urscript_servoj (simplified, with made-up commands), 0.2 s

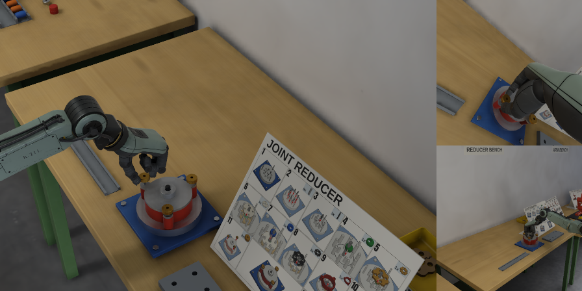R joints -25 -3 104 3 -64 -5, 502 226 926, 0 -1 -100, 87 49 -1, 10, tips 20 35 149, 21 76 151, 9 53 78, -14 51 69. Torso joints 825. Base. Camera 616 -888 1975, 4 75 -66, 100 -5 0
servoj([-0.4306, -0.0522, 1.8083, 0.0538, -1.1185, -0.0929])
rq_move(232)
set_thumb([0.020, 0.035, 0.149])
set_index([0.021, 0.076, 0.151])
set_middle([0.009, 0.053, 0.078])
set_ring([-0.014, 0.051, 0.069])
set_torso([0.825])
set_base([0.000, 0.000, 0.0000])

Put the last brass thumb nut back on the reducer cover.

servoj([-0.4311, -0.0543, 1.7972, 0.0538, -1.1051, -0.0930])
rq_move(255)
set_thumb([0.020, 0.041, 0.148])
set_index([0.022, 0.069, 0.149])
set_base([0.000, 0.000, 0.0001])
